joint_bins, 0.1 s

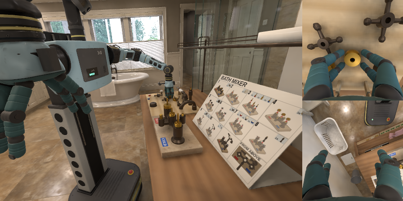R joints -36 85 63 115 -82 115 113, 345 -428 304, 0 0 -100, 0 100 0, 112, tips 19 -66 131, 19 66 131, -19 66 131, -19 -66 131. L joints 69 86 -94 93 87 -66 -57, 391 499 32, 0 0 -100, -42 91 0, 38, tips 19 27 131, 19 -27 131, -19 -27 131, -19 27 131. Torso joints 649. Base. Camera 586 -578 416, -30 89 -36, 95 29 -7

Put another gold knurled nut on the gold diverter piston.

128 128 128 128 128 128 128 255 128 128 128 128 128 128 128 128 128 128 128 128 128 128 128 128 128 128 128 87 128 128 128 128 128 128 128 128 128 128 128 128 128 128 128 128
